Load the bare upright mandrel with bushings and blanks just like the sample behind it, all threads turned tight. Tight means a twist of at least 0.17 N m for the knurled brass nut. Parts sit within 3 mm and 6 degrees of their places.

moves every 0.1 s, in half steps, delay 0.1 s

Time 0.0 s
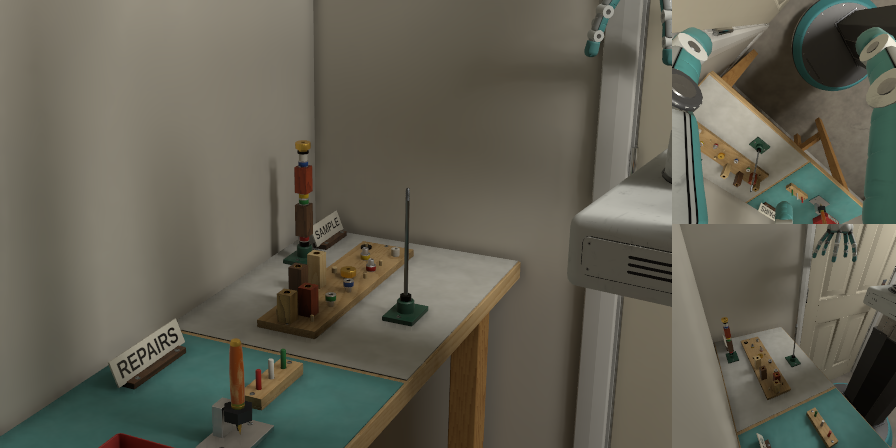C520 R608573636500600500445500417158t500410647i585472647m553573647r447573647l415472647e612482538

hold
R492504503502506499500t500504500i496501500m498497500r502497500l504501500
R479512507503516501500t500507500i493502500m496494500r504494500l507502500
R458524515505532502500t500510500i491503500m494492500r506492500l509503500
R439536519508550504500t500510500i491503500m494492500r506492500l509503500
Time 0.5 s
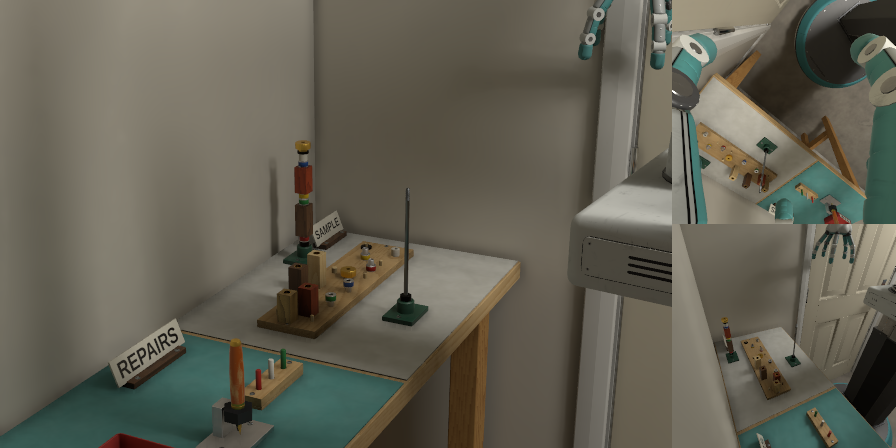C520 R605575637500600502438501422152t500416647i580474647m550568647r451568647l420474647e612482538

R423544516510560505500t500508500i490503500m494492500r506492500l510503500
R414546513512564509500t500506500i490504500m494492500r506492500l510503500
R411546506508566512500t500505500i490504500m494491500r506491500l510504500
R411544499507566514500t500506500i490503500m494491500r506491500l510504500
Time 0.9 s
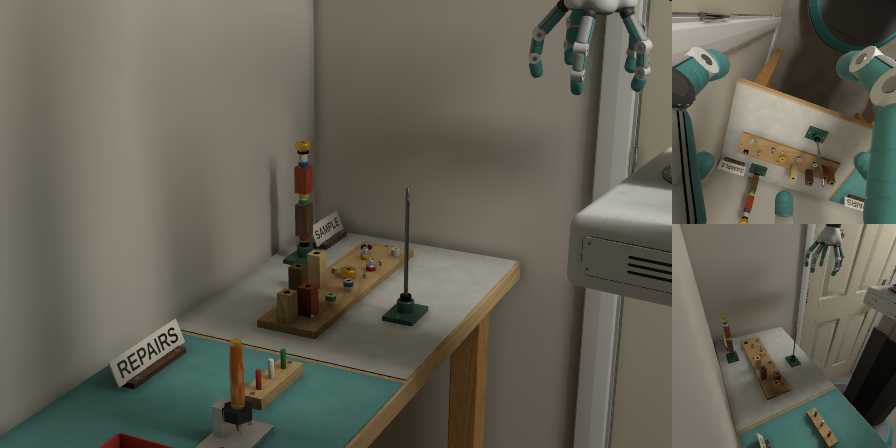C520 R588584640498600509409502458128t500426647i568478647m542558647r458558647l432478647e614482543

R411542493508566516500t500507500i490503500m494491500r506491500l510504500
R413542486507564519500t500507500i489503500m493491500r507491500l510503500
R412542478503564522500t500508500i489503500m493491500r507491500l511503500
R412540473502564525500t500508500i489504500m493491500r507491500l511503500
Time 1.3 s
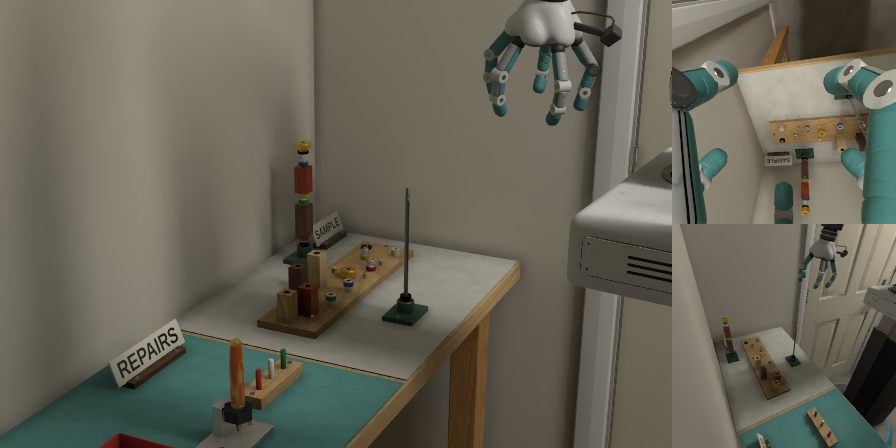C520 R568594638492598516401491506105t500435647i555482647m534547647r466547647l444482647e614481549

R415538468500562525500t500509500i489504500m493491500r507491500l511504500
R418538461497562527500t500509500i489504500m493491500r507491500l511504500
R423536457495560527500t500509500i489504500m493490500r507490500l511504500
R431532454492554526500t500510500i489504500m493490500r507490500l511504500
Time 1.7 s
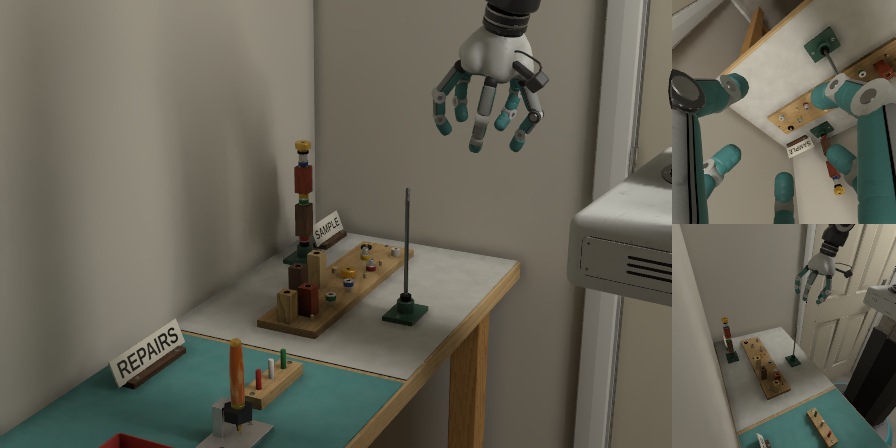C520 R549603630484596521418475551080t500446647i543486647m526537647r474537647l457486647e611481554

R447524463493542522500t500510500i489503500m493490500r507490500l511503500
R470514475495528515500t500511499i489503499m493490499r507490499l512503499
R487506488497514510500t500511499i488503499m493490499r507490499l512504499
R496500495t500511500i488504500m493490500r507491500l512504500
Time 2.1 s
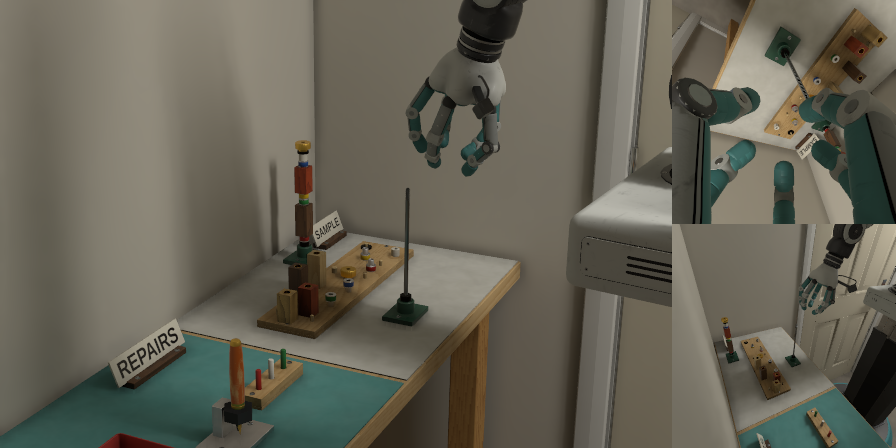C520 R538607623477595523439468573052t500459647i530490647m518525647r482525647l471490647e609481556

Rt500511500i490503500m496494500r504494500l510503500
Rt500511500i496502500m497496500r503496500l505502500
Rt500511500i497501500m498497500r502497500l503501500
Rt500508500i499501500m499499500r501499500l501500500
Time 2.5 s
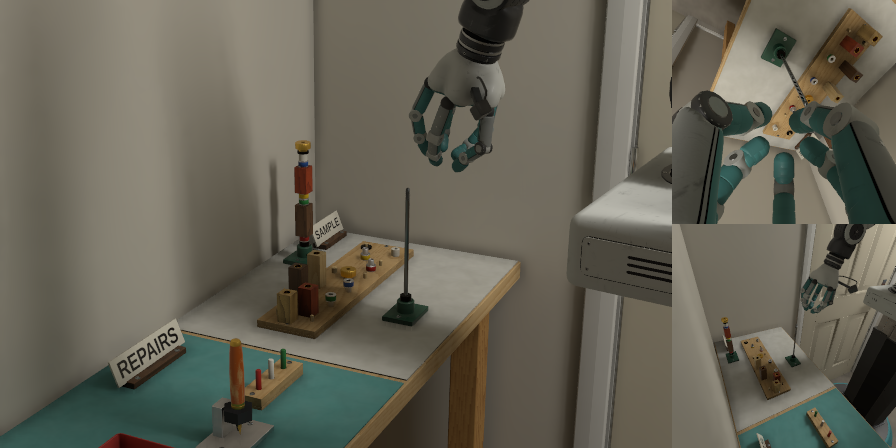C520 R538607622476594523440467573031t500473647i520493647m513517647r487517647l481494647e609481556

Rt500508496i485505493m491487493r509487493l515505493
R503498503t500501500i499500500m499499500r501499500l501500500
Rt500501500i500499500m500501500r500501500l499500500
Rt500508496i490503494m494492494r506492494l509503494
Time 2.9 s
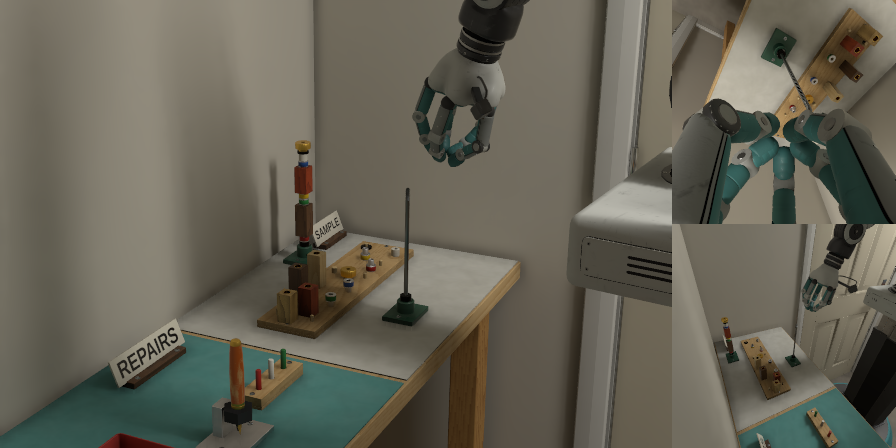C520 R538607623476594523440467573017t500480645i514495645m508512645r491512645l487496645e609481556

Rt500500501i503499501m502503501r498502501l497499501
Rt500499501i501500501m500500501r499500501l499500501
R501498504t500504498i494503496m496494496r504494496l506503496
R492496520497500499500t500500501i505499502m503503502r498503502l496499502
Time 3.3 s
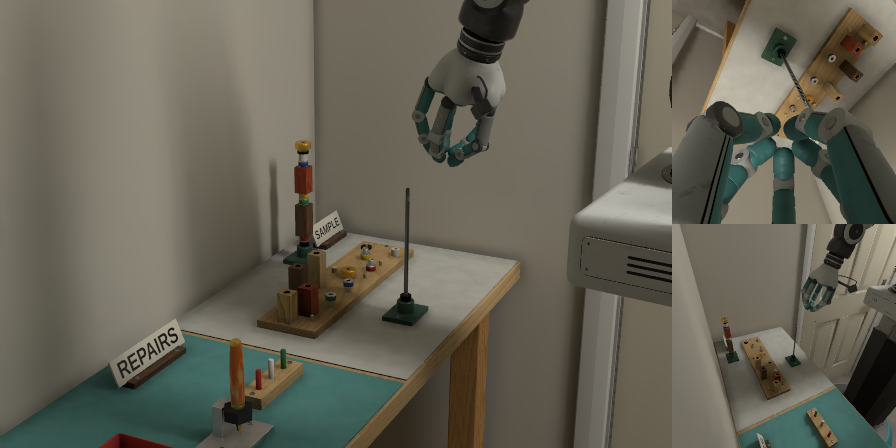C520 R538607623476594523440467573016t500481646i514495645m509512645r491512645l486495645e609481556

R480498541497500497500
R467508564494500494500m504506503r496506503
R458520578493500492500
R454532586493500492500
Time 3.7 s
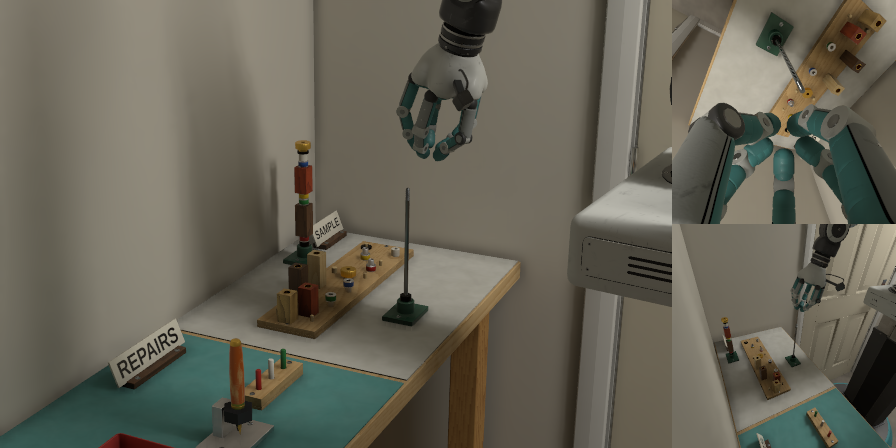C520 R532608633480596519439472574020t500482646i517494646m511515646r489514646l483494646e602482563

R455540584491500493500l499500500
R459548578490500491500
R464556572492500490500
R467566564492500490500
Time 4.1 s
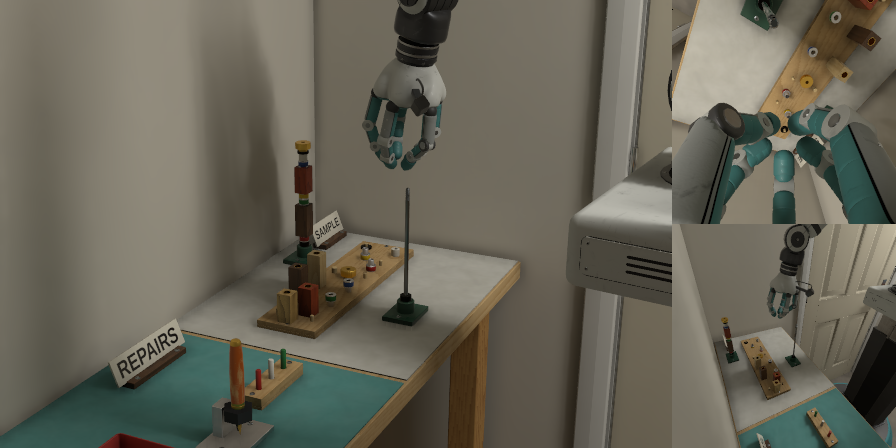C520 R522618651487598512437483576021t500481647i518494647m511515646r489515646l482494646e585490582

R471576557490502491500
R476584547491502493500
R481588536493500492500
R488590525493500492500
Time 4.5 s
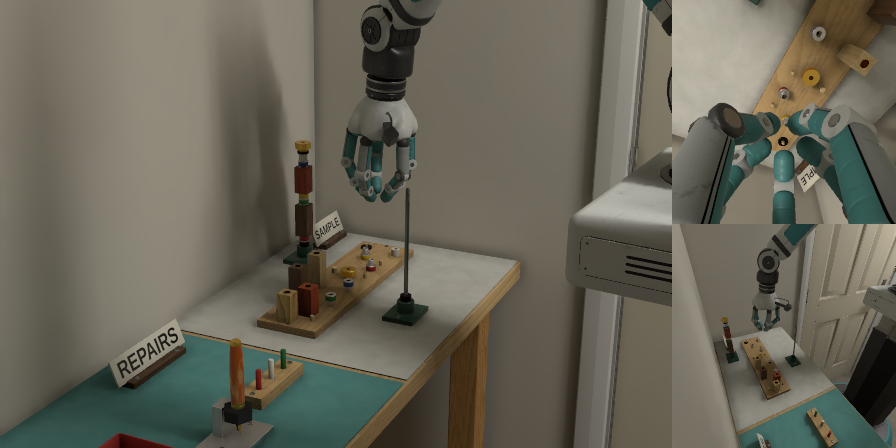C520 R516636662495600504437493577021t500481647i518494647m511515646r489515646l482494646e572505599

R491586518494500494500
R497564510497500497500
R499540503499500498500
R502524499
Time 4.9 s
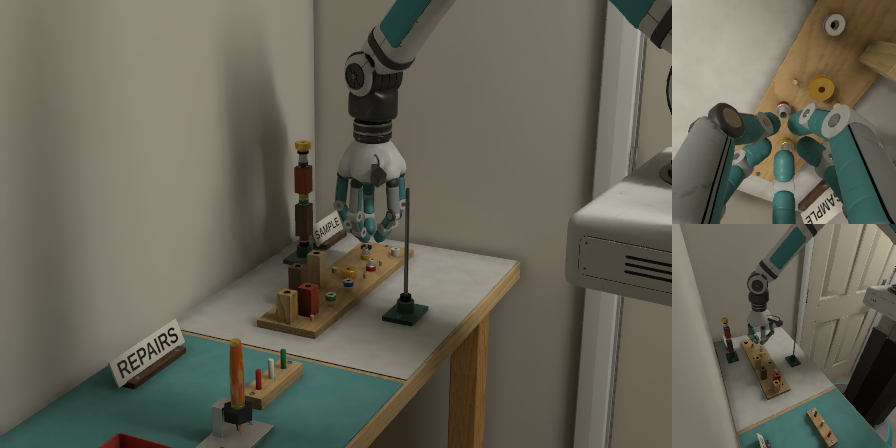C520 R514654666500600500436500577021t500481647i518494647m511515646r489515646l482494646e563521609

R501516497500500500500
R502506499
hold
R502498499500500500500
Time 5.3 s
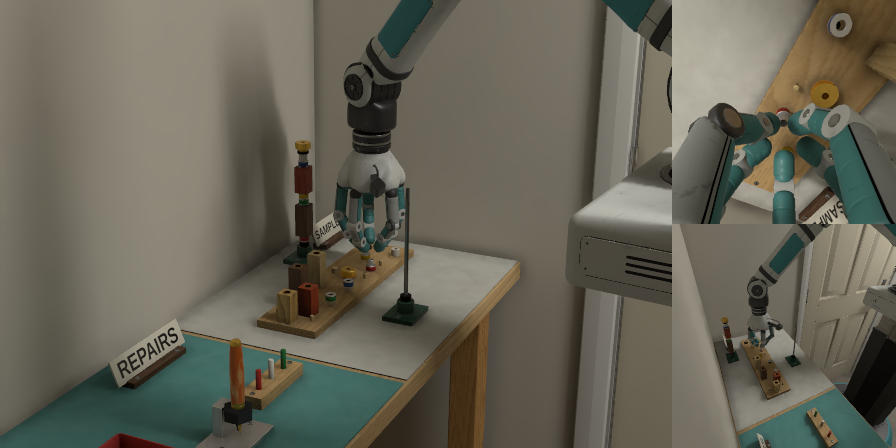C520 R514656666500600500436500577021t500481647i518494647m511515646r489515646l482494646e562522610

hold
R502502499
R502514499
R501524497
R501530497
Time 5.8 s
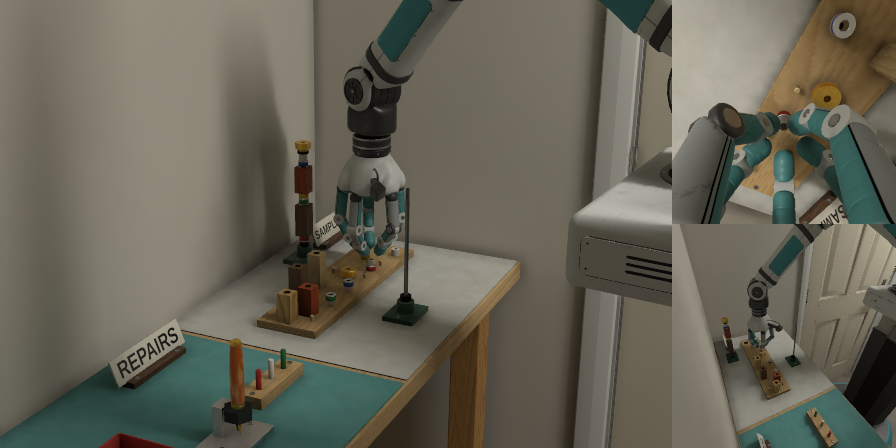C520 R514659666500600500436500577021t500481647i518494647m511515646r489515646l482494646e562523611

R502532499
R502526499
R502516499500500500500
R501508497
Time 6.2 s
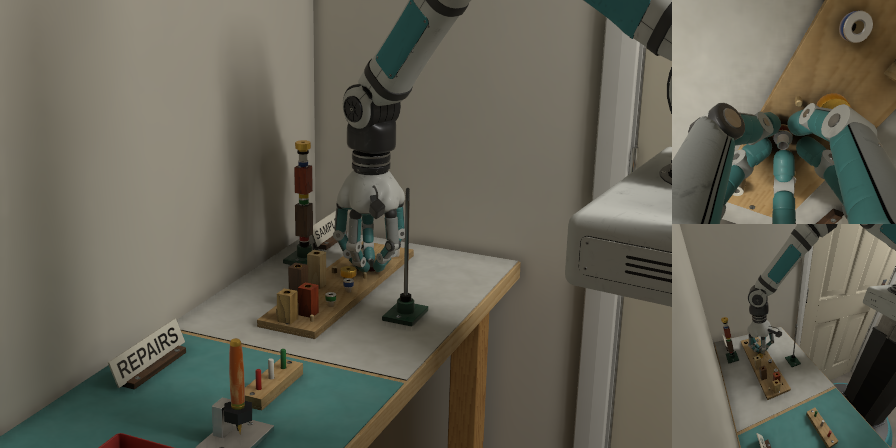C520 R514665666500600500436500577021t500481647i518494647m511515646r489515646l482494646e560528612

R502504499
hold
hold
Rt500502500i498501500m499499500r501499500l501500500
Rt500505500i496501500m498496500r502497500l504501500
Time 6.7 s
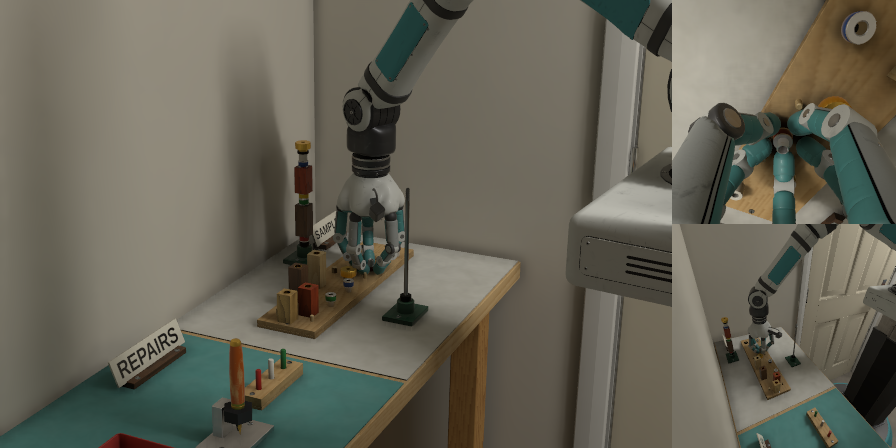C520 R514666666500600500436500577021t500481646i518494646m511515646r489515646l482494646e560529613

R502500499
Rt500505500i496502500m497496500r503496500l504501500
Rt500505500i495502500m497496500r503496500l504502500
Rt500499500m500501500r500499500l500501500
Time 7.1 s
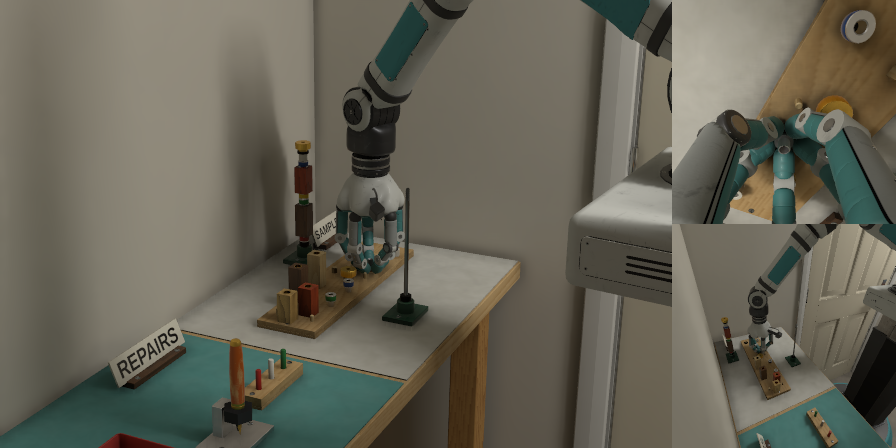C520 R514666666500600500436500577013t500486647i514496647m509512647r491513647l485495647e560529613

Rt500502499i498500499m498498499r501498499l502501499
Rt500507495i492503494m494492494r506492494l510503494
Rt500513493i485505490m490485490r511486490l517505490
Rt500515492i482506488m488483487r513483487l520506487
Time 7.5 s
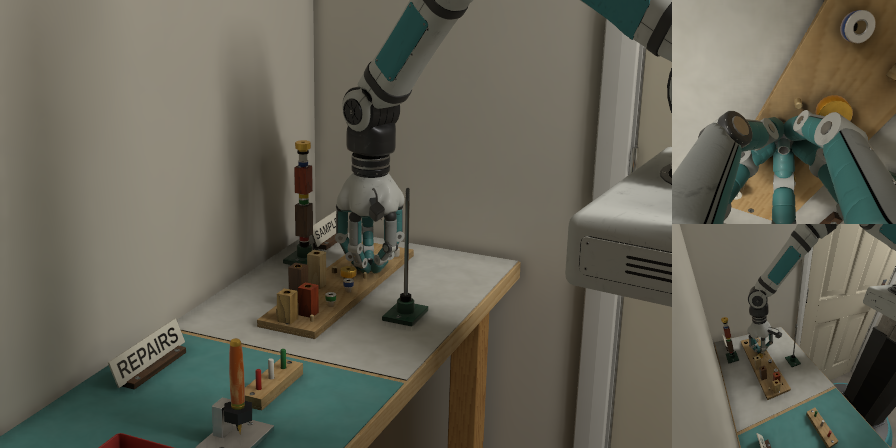C520 R514666666500600500436500577011t500487646i512496646m508511646r491512646l487496646e560529613

hold
Rt500513492m487485488r512483488l518507488
hold
hold
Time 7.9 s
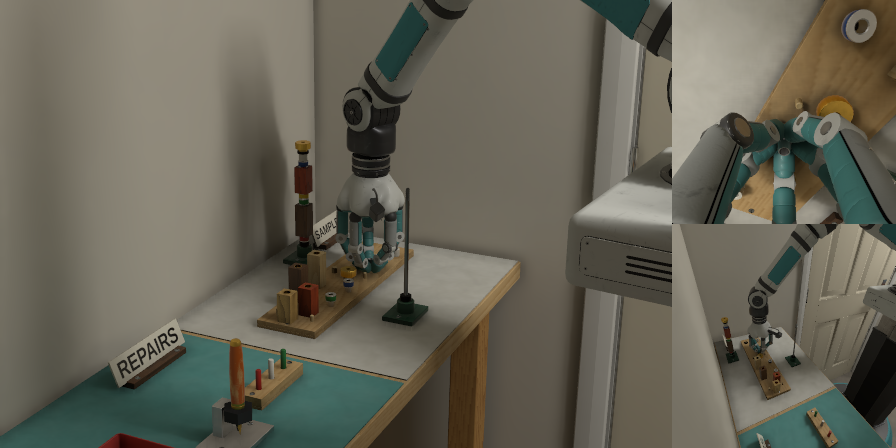C520 R514666666500600500436500577010t500489646i511496646m509510646r492512646l488495646e560529613

R501492497
R501480497
R502458499t500512493r513482487
R503436497
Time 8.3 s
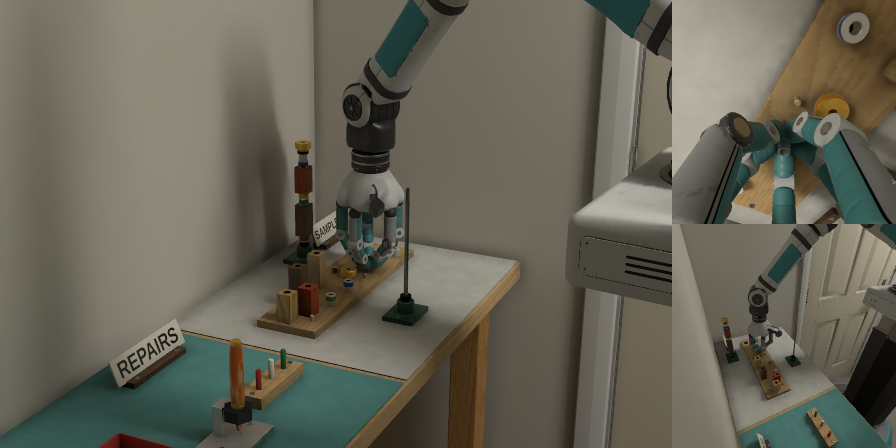C520 R514663666500600500436500577010t500489646i511497645m509510646r491512647l488495646e560527612

R506412492
R505398485i484505490m486485488r512483487l517508488
R508396474
R512400462
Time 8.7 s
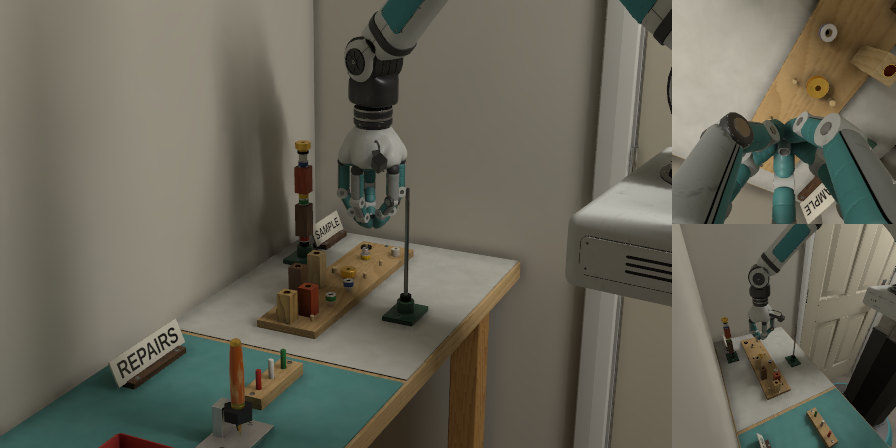C520 R515643663500600500436500577010t500489646i511497645m508511646r491512647l487496646e565516606

R517404452
R519412440
R522424429499496498500
R525434419499494498500
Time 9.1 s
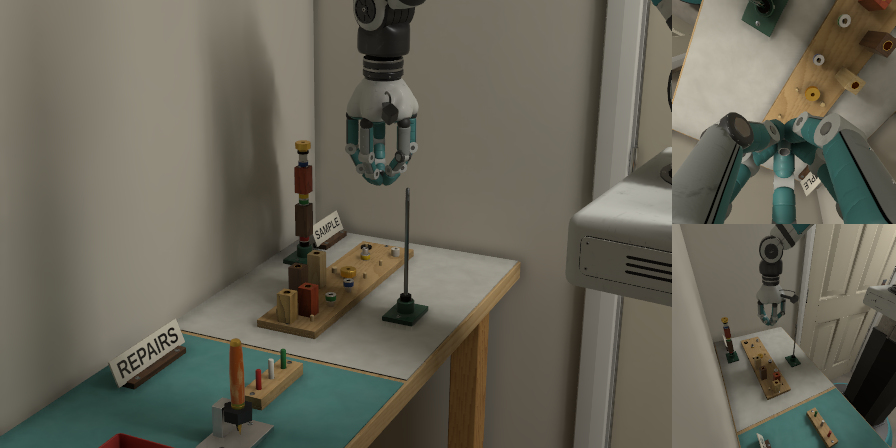C520 R518623652500600500436500577010t500489646i511497646m508511646r491512647l487496646e573501594

R527448412498492501500
R528462412498492501500
R524480428m485486487r513482486l517509488
R517496452499496498500
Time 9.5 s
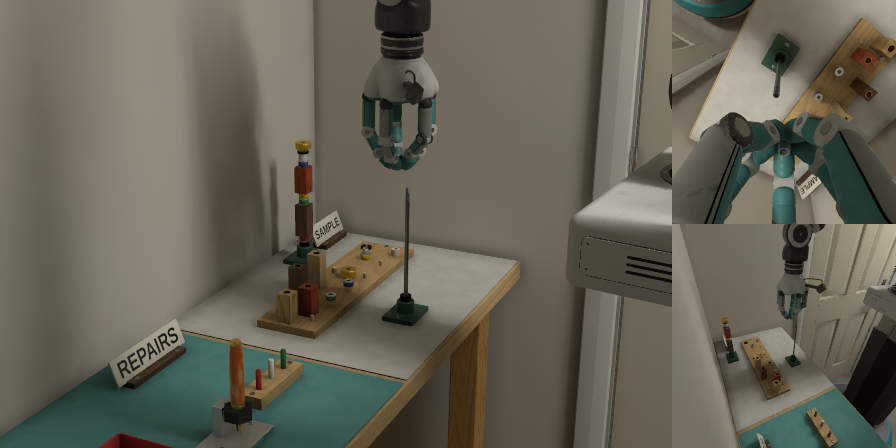C520 R524613633500600500432500573010t500489646i511497646m508511646r491512647l487496646e583490579

R508502476
hold
R503498501498500501500
R503498501
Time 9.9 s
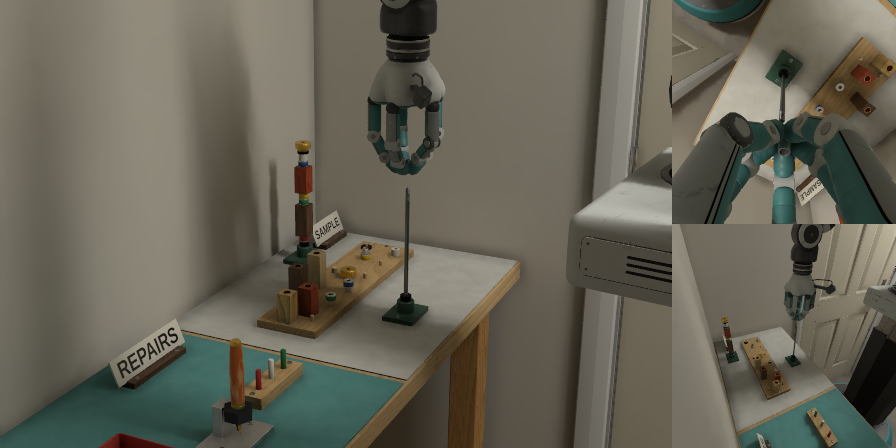C520 R525614628501600500431500572010t500489646i511496645m508511646r492512647l487496646e586488576

Ri485506490
hold
hold
R504502499
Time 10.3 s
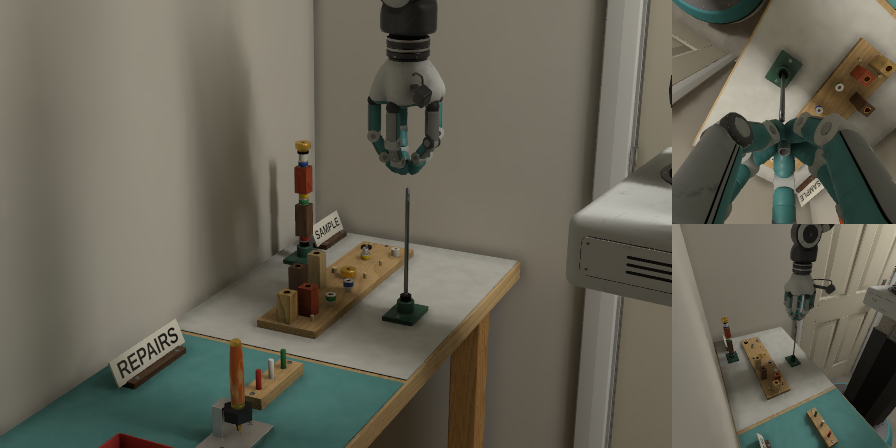C520 R525613628500600500431501572010t500489646i511497645m507512646r492512647l487496646e586488576

R504506499
R505508496
R505508496m487484487l517510488
R506508498
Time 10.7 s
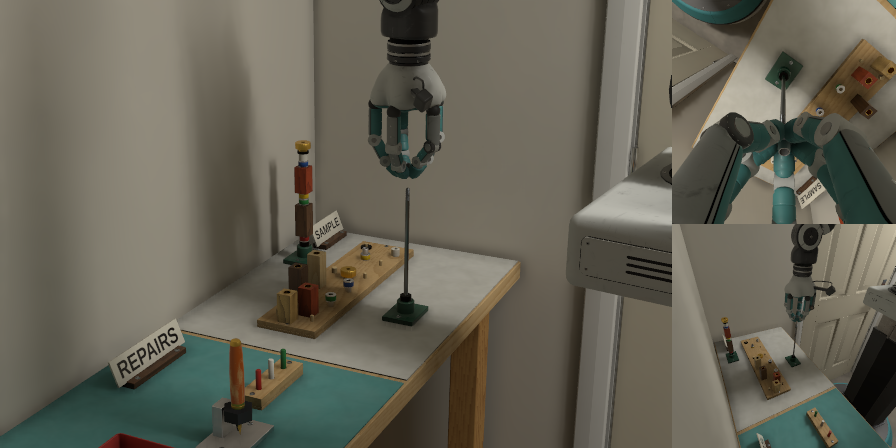C520 R526615628500600500431501572010t500489646i511497645m507512646r492512647l487496646e585488576

R504510499
R502510499
R502510499501500502500
R504508501i486506491r513481485l518507488
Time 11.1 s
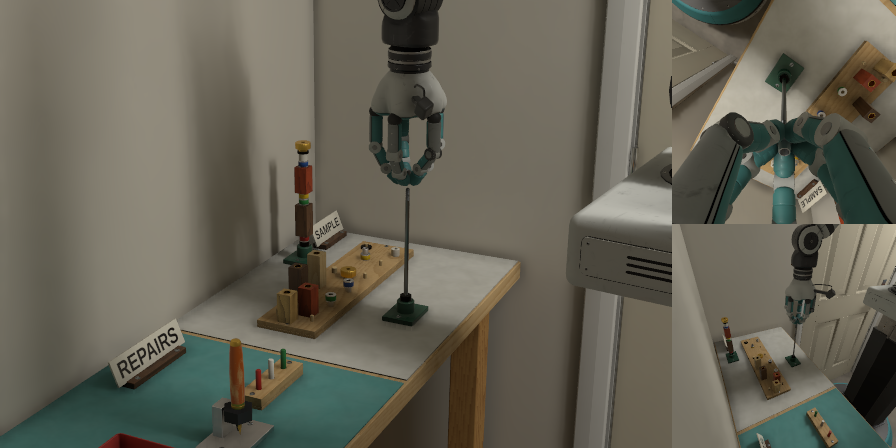C520 R526618628500600500431500572010t500489646i511497646m508511646r492512647l487498646e584489577

R504508501
R502508499
R502506499
R502506499t499511493m485485486
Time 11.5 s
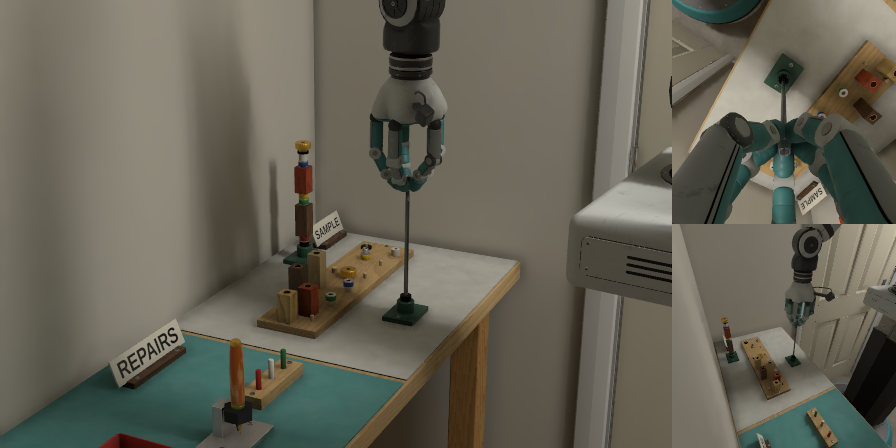C520 R526620628500600500431500572010t500489646i511497646m508511646r491512647l487497646e584489578

R504508499
R504504499
hold
hold
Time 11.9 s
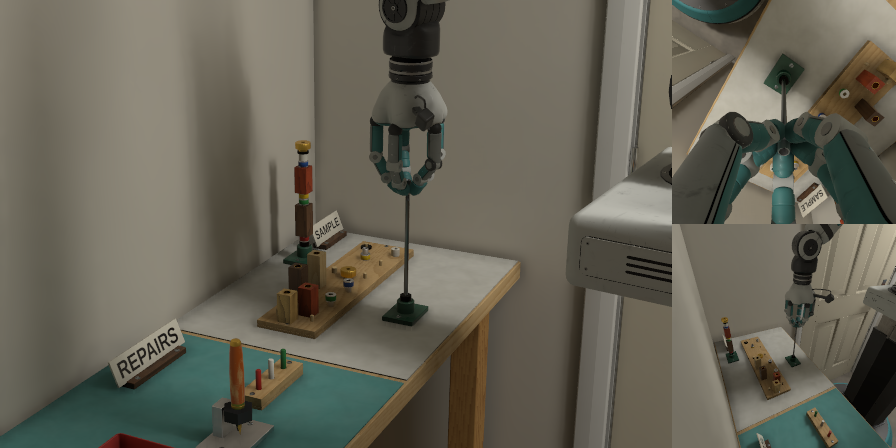C520 R526621628500600500431500572010t500488646i511497646m508511646r491511647l487496646e583489578

R502522499
R502548499
R502570499t499512493i486504491m485486487r515482485l518507488
R502580499
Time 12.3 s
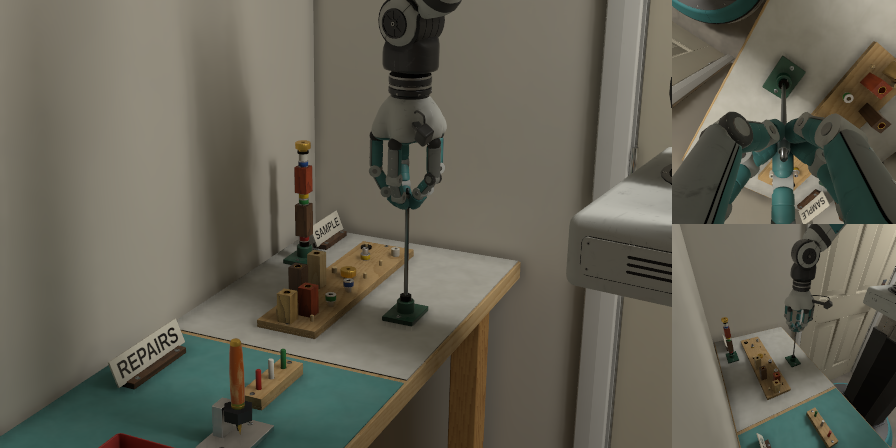C520 R526628628500600500431500572010t500488646i511497646m508511646r491511646l487496646e580491581

R504576499
R504566499
R504544499
R504526499t499509495i490504494m490488491r511486489l513507492
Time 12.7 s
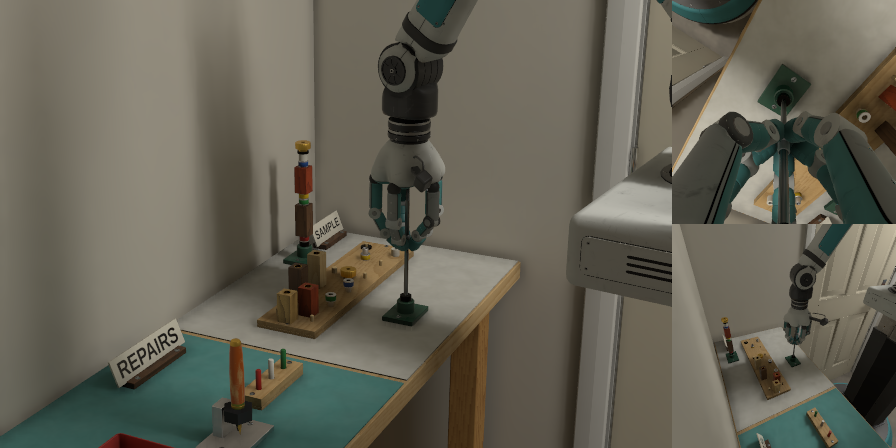C520 R526643628500600500431500572010t500488646i511496645m506512646r492512646l487495646e572498588

Rt500503498i496501498m497495497r504495497l505502497
Rt500499500i500500499m501500500r499500500l499500500
Ri500500499
R502500499t500499500i500500499r500500499
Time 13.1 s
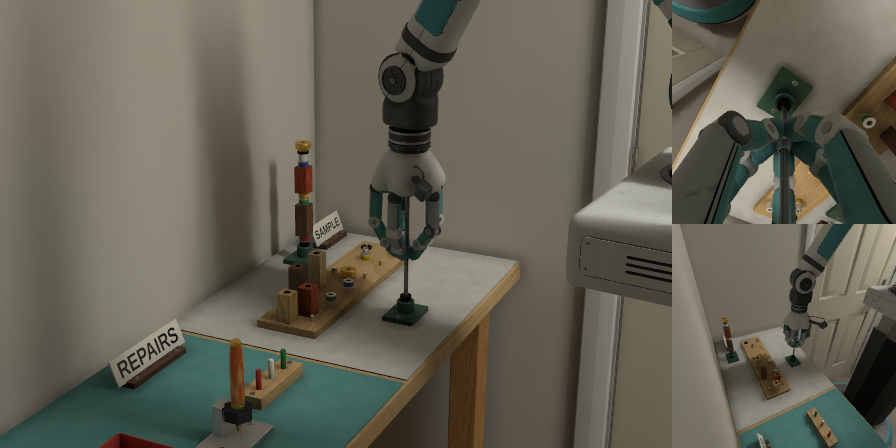C520 R526645628500600500431500572013t500487646i512496646m508513647r490513647l486495647e571499589

Ri501500499m500500499r500500499l500500499
Rt500497499i503499500m501502499r499502499l498499499
Rt500496499i504499500m502504499r498503499l496498499
Rt500497500r498503500
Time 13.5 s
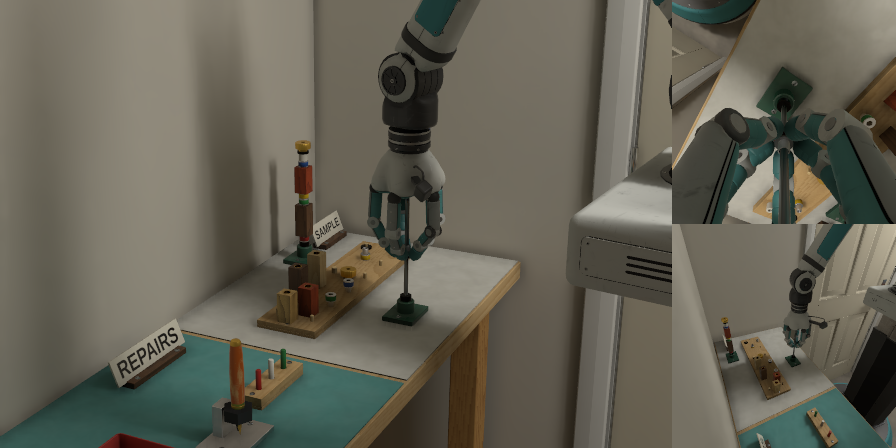C520 R526645628500600500431500572017t500485646i514496645m509514646r489514646l484495646e571499589

Rt500497501i502499501m502502501l498500501
Ri502499501m501500501r500500501
hold
Rt500499500m501499500
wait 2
R502488499t500496500i504499500m502503500r498503500l497499500
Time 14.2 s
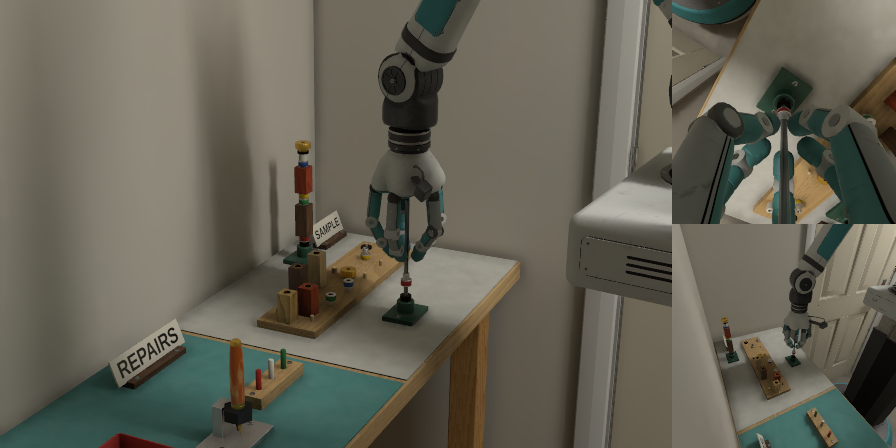C520 R526645628500600500431500572022t500481646i518494646m512516646r488516647l482494647e571499589

R502472499t500493500i507498500m504506500r496506500l493498500
R502446499t500492500i508497500m505507500r496507500l492497500
R502422499r497505500l494498500
R503412501
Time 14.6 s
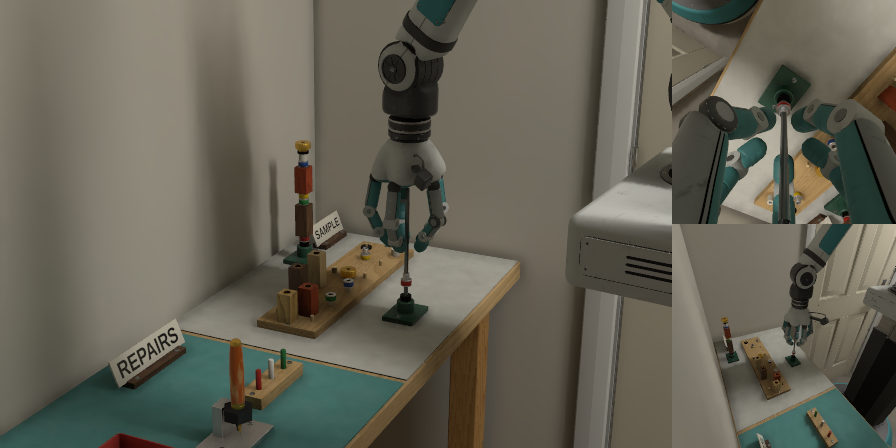C520 R526639628500600500431500572034t500475646i523493646m515520646r485520647l477493646e574496586

R501414502
R483440506
R461470509
R432496517
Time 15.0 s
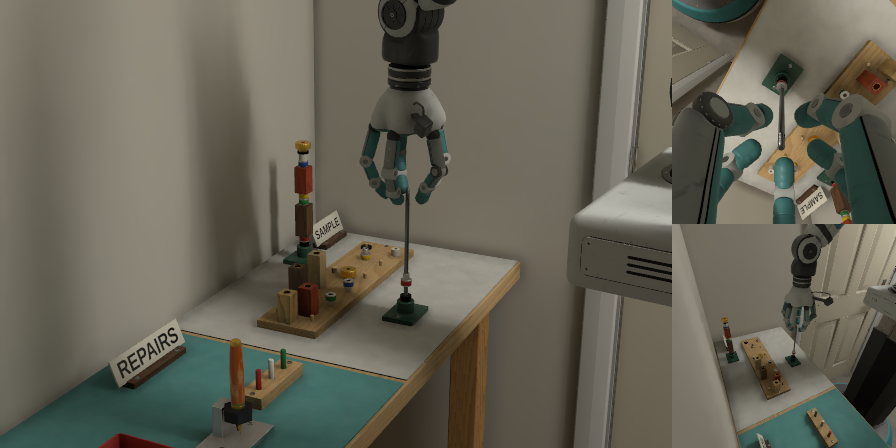C520 R524622628499600500431499572040t500472646i526491646m517523646r484523647l474491646e581490579

R411510525500498500500
R401524526
R405536525500498500500
R412550522
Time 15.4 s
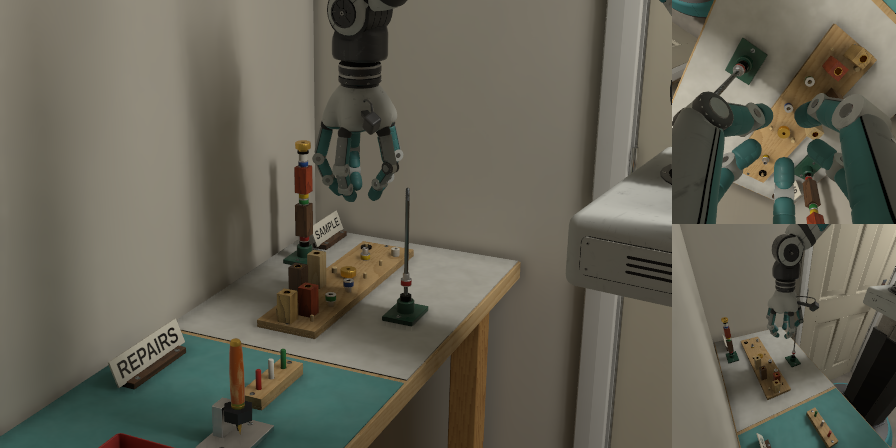C520 R506624633500600500430500572040t500472646i526491646m517523646r484523647l473491646e570498585

R424564520501498502500
R444574515
R465578510501498502500
R485560505
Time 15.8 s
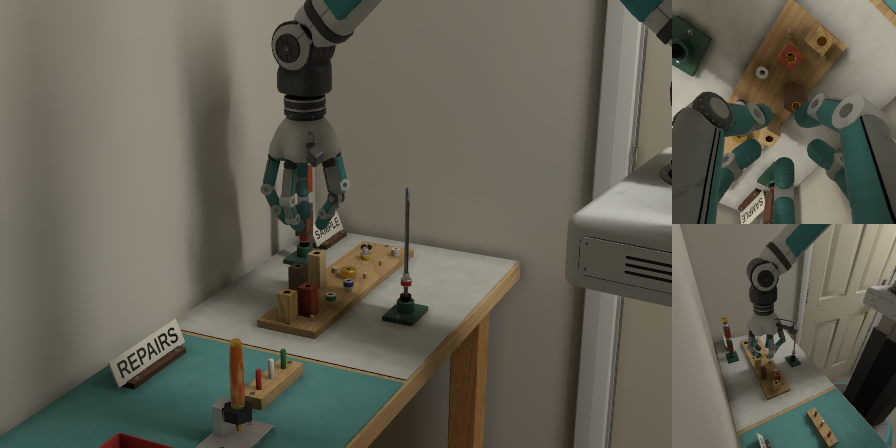C520 R489638637501600500430501571040t500472646i526491646m517523646r484523647l473491646e555513592

R499536503
R503514501
hold
hold
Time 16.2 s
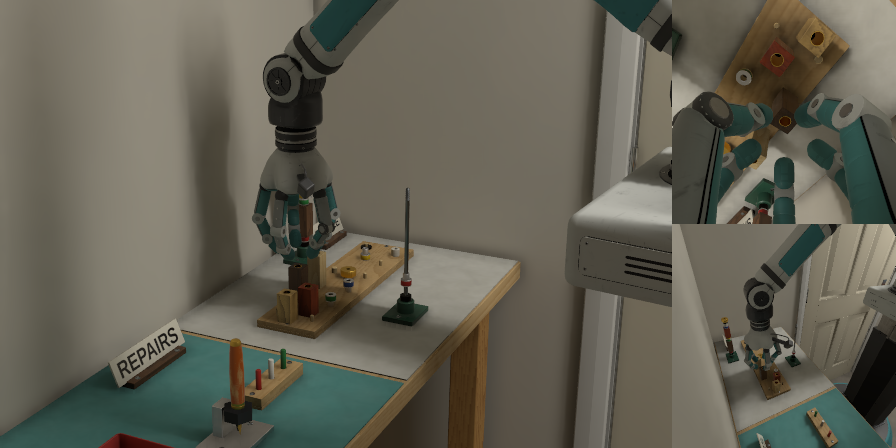C520 R486648638500600500429500570040t500472646i526491646m517523646r484523647l473491646e551519594

hold
hold
R502508499501496502500
R502520499501494502500
R502524499500496500500
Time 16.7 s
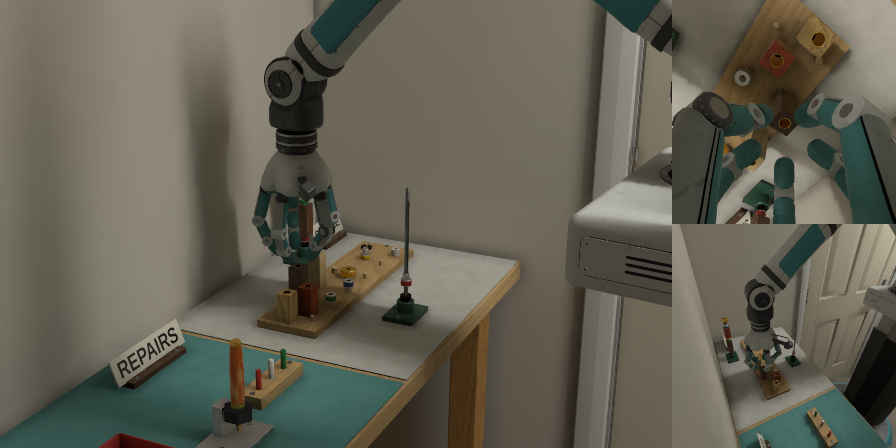C520 R486650637500600500427500569040t500472646i526491646m517523646r484523647l473491646e551520594

R503524501
R504518501500498500500
R504512499t500501500i499500500m499499500r501498500l501500500
R502506499t500504500i496501500m497496500r503496500l504501500
